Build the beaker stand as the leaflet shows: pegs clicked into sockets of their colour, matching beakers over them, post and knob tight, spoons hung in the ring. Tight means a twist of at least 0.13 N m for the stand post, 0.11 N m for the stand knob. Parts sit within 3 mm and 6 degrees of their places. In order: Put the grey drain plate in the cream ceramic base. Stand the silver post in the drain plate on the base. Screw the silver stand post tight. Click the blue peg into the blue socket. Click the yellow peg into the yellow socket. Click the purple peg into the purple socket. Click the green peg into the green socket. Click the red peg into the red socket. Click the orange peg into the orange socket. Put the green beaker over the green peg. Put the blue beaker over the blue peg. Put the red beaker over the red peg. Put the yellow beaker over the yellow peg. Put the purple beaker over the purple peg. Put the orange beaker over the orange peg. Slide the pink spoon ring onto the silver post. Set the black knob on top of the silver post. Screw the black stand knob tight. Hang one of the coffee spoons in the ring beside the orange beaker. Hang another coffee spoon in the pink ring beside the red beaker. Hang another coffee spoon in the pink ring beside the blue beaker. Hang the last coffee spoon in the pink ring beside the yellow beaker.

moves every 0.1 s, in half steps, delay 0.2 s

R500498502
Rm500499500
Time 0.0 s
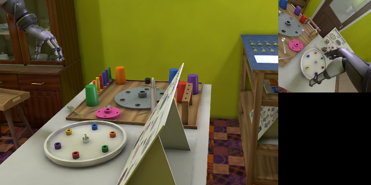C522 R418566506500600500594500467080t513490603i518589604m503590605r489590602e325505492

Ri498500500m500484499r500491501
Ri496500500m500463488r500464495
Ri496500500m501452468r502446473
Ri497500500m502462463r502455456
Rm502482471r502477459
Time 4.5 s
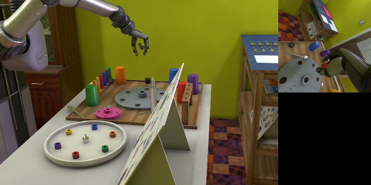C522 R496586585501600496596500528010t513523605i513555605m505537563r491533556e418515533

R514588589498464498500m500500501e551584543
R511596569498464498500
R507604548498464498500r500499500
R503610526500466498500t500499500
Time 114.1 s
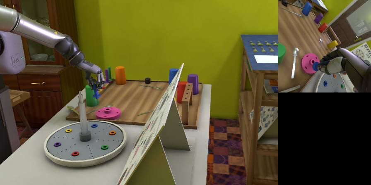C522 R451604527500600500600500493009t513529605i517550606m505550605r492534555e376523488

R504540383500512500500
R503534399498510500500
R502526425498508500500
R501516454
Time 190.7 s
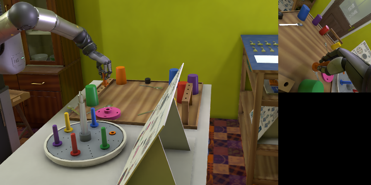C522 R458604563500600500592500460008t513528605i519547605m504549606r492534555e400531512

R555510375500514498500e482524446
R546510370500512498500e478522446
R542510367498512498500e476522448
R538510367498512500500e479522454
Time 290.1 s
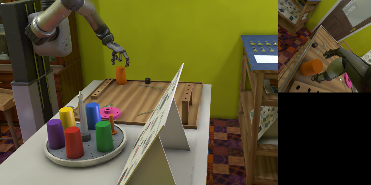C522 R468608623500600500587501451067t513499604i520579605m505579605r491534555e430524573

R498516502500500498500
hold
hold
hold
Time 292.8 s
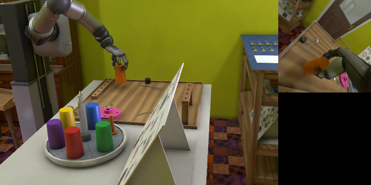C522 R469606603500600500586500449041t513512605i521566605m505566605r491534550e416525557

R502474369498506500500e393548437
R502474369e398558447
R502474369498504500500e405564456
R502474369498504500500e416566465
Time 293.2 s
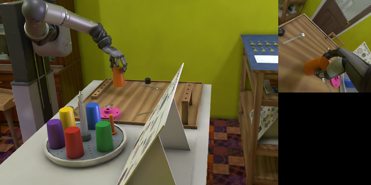C522 R469602580500600500584500446041t513512605i520566605m505566605r491536548e397531544

R500474371498506500500
R500474371e442570480
R502474371500504500500e452568485
R502474369500504500500
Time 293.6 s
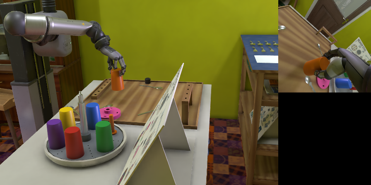C522 R469598558500600500583500444041t513512605i520566605m505566605r491536547e382542538

R502472367498506500500
R500472369
R502472369498504500500
R502474369500504500500
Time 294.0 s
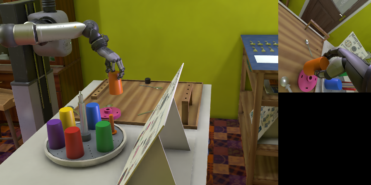C522 R469594536500600500581500442041t513512605i520566605m505566605r491536547e375551536

R502472369500506500500
R502472369
R502472371498504500500
R503474375498504498500
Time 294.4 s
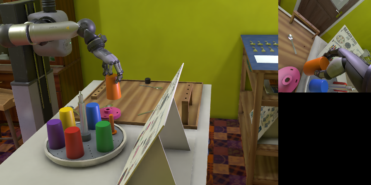C522 R469590513500600501580501440041t513512605i520566605m505566605r491536547e376550536

R502488389498506498500
R502502407
R501518438
R500522466498502500500t502512498
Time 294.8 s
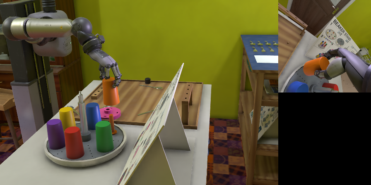C522 R469586492500600501578501438041t513512605i520566605m505566605r491536547e383544537

R500518486498502500500
hold
hold
hold
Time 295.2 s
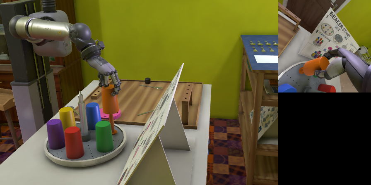C522 R469590483500600500578500437041t514512604i520566605m505566605r491536547e388544538

hold
R498506504498500500500
R498516504t499512499
R498538504498500502500
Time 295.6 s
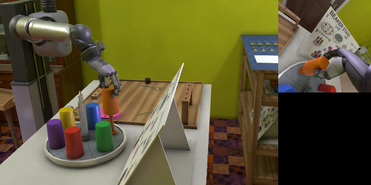C522 R470590483500600500577500436041t514512604i520566605m505566605r491536547e388544538

R500560504498500502500
R500576504
R500580502
R498566502
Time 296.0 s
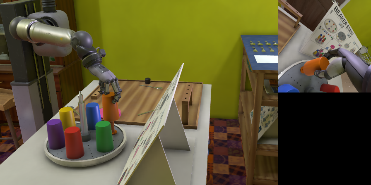C522 R470597483499600499577500436041t513512605i520566605m505566605r491536547e388545537

R498548502
R500526502
hold
hold
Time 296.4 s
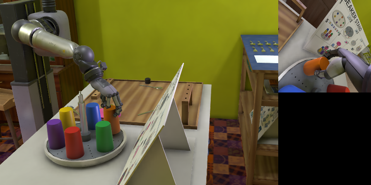C522 R469608483499600499577500436041t513512605i520566605m505566605r491536547e389548537

hold
R498500504
R498502504500500502500
R498506504
R500506502
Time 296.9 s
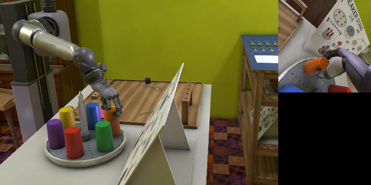C522 R470609483499600499577500436041t513512605i520566605m505566605r491536547e390548537

R500504502
hold
hold
Rt501510499i499496500m501496499
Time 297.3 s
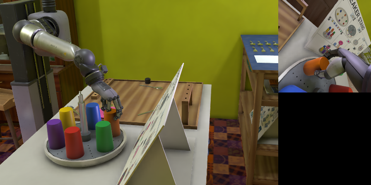C522 R470611483498600499577501436041t513512605i520566605m505566605r491536547e391548537

Rt500503500i500499500m500499500
Rt500499500i500501500m500501500
Rt500498500i500502500m500502500
Rt500497500i500503500m500503500
Rt500496500i500504500m500504500
Rt500492500i500508500m500507500r500499503
Rr500499504
Rr500499504
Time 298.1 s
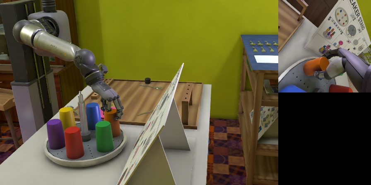C522 R470611483498600499577501436049t513508605i520570605m505571606r491536547e391548537

Rr500499505
hold
Rr500499503
R498494502
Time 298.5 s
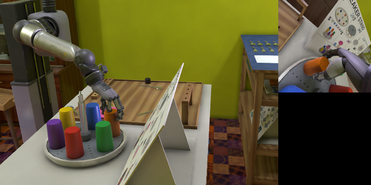C522 R470611483498600499577501436060t513502605i520576605m505575606r491534553e391548537

R498482502r500500501
R498464504
R499438508500502500500t500501500
R498416514500506500500e478486500
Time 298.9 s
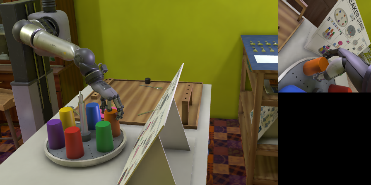C522 R470609483498600499577501436061t513502605i520576605m505575606r491534555e390548537

R491420531498514500500e468482499
R487440552500524500500e460488498
R484476574500536500500
R481506588500544500500
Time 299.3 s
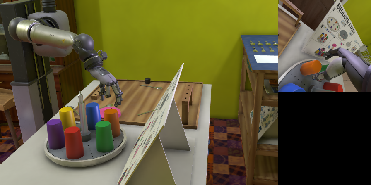C522 R469597486498600499574501433060t513503605i520576605m505575606r491534555e387546537

R480526595500548498500
R480538595500550498500
R482546590500550496500
R483554588500550498500
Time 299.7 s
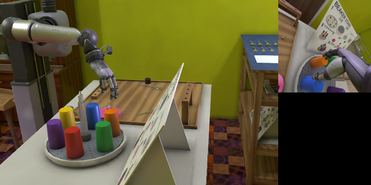C522 R466598501498600499556500417060t513503605i520576605m505575606r491534555e380545537

R483560586500550498500
R483562584500550498500e539486506
R482564580500548498500
R484560574502544498500
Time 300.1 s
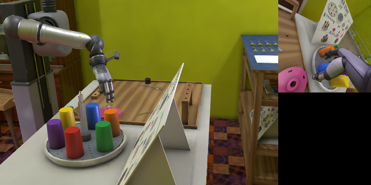C522 R463608515499600499530500404060t513503605i520576605m505575606r491534555e382544537

R488548560502536498500
R491534545500526498500
R495518527500516500500
hold
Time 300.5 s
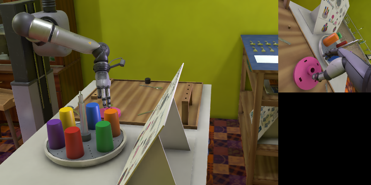C522 R461617527500600500506500400060t513503605i520576605m505575606r491534555e391542539

hold
hold
hold
hold
hold
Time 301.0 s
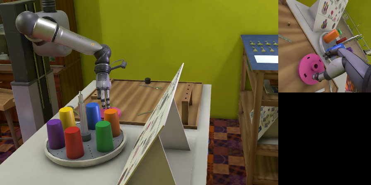C522 R461619529500600500501500400060t513503605i520576605m505575606r491534555e394541539

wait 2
R500504502t500503500i499495500m500495500
R500514502
R500526502t500503500i500495500m500495500
R500532500t500503500i500496500m500496500
R500532500t500503500
R500526502t500503500
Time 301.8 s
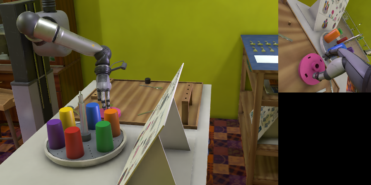C522 R461621529500600500501500400053t513505605i520571605m505571606r491534555e395541540

R500516502t499503500
Rt500503500i500498500m500498499
Rt500502500i501500500m501500500
Ri500501500m500501500
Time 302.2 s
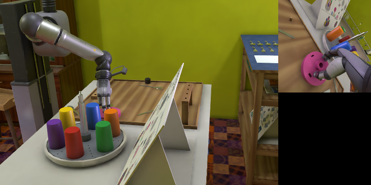C522 R461626529500600500501500400047t513508605i520569605m505568606r491534555e397542540

Ri500501500m500501500
hold
Rt500504500i500495500m500495500
Rt500505500
Ri500495500m500495500
Rt500505500i500495500m500495500
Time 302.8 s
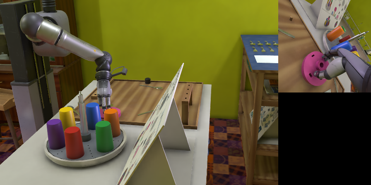C522 R461626529500600500501500400045t513511605i520568605m505568605r491534555e397543540

Rt500505500i500495500m500495500
Ri500495500m500495500
Rt500505500i500495500m500495500
Rt500505500i500495500m500495500
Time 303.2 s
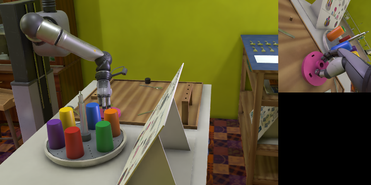C522 R461626529500600500501500400032t513516605i520561605m505561605r491534555e397543540

Rt500501500i500495500m500495500
Ri500495500m500497500
Rt500507498i500498499m500498499
Rt501515496i499496498m500496498r500500498
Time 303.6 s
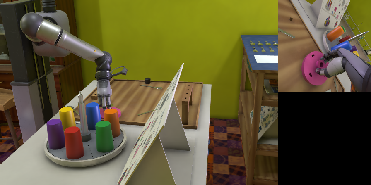C522 R461626529500600500501500400025t513519605i520556606m505556606r491534555e397543540

Rt501521494i499494498m500494497
Ri499492498m500492497r500500497
R500490502
R500478502r500500498
R498454498i498491497r500500498
